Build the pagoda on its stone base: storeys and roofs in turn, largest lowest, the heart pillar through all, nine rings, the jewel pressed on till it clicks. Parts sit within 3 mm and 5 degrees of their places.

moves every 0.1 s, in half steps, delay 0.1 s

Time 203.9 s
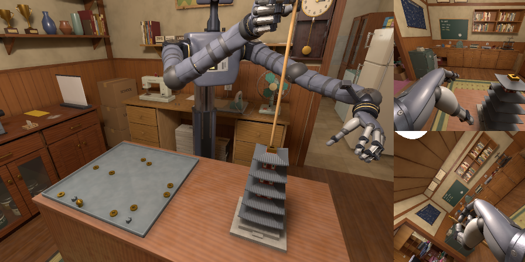C525 R552483370563495422422490438000t518536607i519554608m507545564r490543556l478541552e478533442 L604570374433571478498528596096t515512623i521394624m504394625r487393622l472396602e611535481

hold
hold
R502500500
R504504498500500502500
R504510498
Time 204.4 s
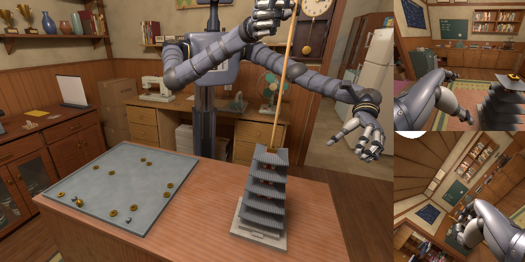C525 R552484369563495422422490438000t518536607i519554608m507545564r490543556l478541552e478533442 L604570374433571478498528596096t515512623i521394624m504394625r487393622l472396602e611535481

R502516500e494502500
R500522502
R498526502
R500536500
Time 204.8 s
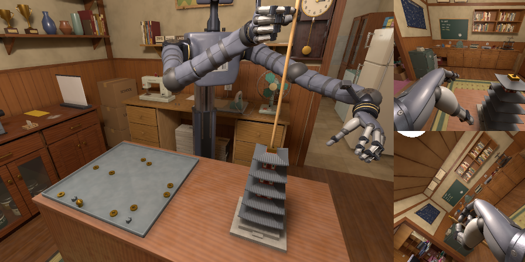C525 R552488369563495422422489438000t518536607i519554608m507545564r490543556l478541552e477535443 L604570374433571478498528596096t515512623i521394624m504394625r487393622l472396602e611535481

R500542500
R500546500
R500552500e490524508
R500560500e488528510
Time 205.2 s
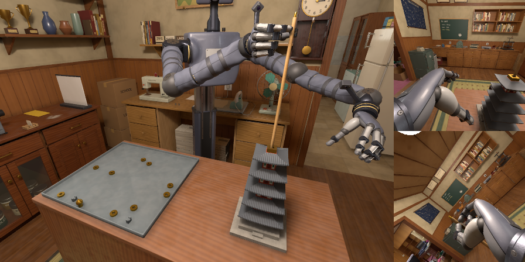C525 R553500369563495422422489438000t518536607i519554608m507545564r490543556l478541552e475541445 L604570374433571478498528596096t515512623i521394624m504394625r487393622l472396602e611534481

R498564500e488532512
R500570500e490534514
R500574500
R500580500e500552526
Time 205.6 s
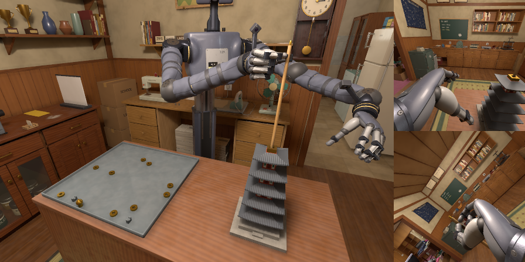C525 R552513369563495422422489438000t518536607i519554608m507545564r490543556l478541552e473549448 L604570374433571478498528596096t515512623i521394624m504394625r487393622l472396602e611534481

R500580500e502554530
R500576502e500540524
R500570502e496528518
R500566500
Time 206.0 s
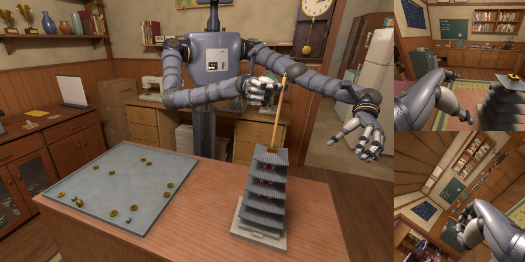C525 R553530369563495422422489438000t518536607i519554608m507545564r490543556l478541552e473558453 L604570374433571478498528596096t515512623i521394624m504394625r487393622l472396602e611535481

R500562500
R500554500
R500548500
R500542502e498510508
